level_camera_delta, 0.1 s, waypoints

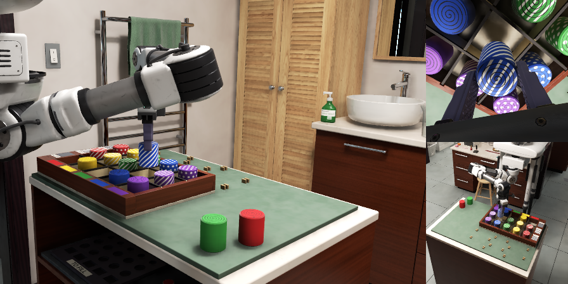R -165 259 1130, 0 100 0, -8 0 100, 47. Base. Camera 405, 1 22 98, 100 -3 0

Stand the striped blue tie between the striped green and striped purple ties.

R490512503500499501498 B500500500
